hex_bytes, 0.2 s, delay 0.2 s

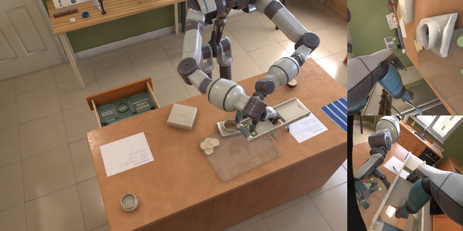R 395 1247 871, -4 100 -1, 90 4 44, 101, tips 21 -2 154, 29 119 155, 5 120 155. L 348 1349 935, 2 38 -93, 100 0 2, 57, tips 22 -5 153, 21 -111 154, 8 -54 93. Base. Camera 1681, -4 79 61, 100 5 0

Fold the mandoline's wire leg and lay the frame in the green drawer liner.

80080080080080080047380080080080080080080080080078686279D80080080081F800800800800800800800800800800800800
